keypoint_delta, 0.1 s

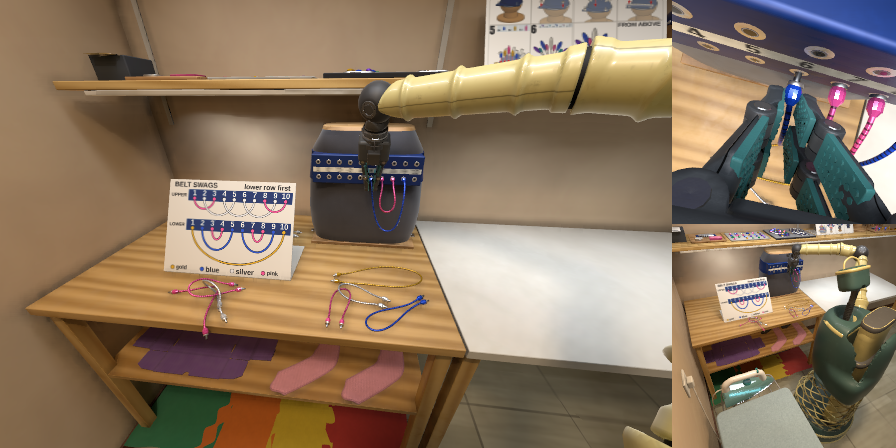R 107 216 680, 5 92 38, 99 -1 -12, 12. Head -9 28. Camera 1291, 0 47 88, 100 0 0

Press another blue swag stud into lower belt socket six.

R500500501510498500492499502
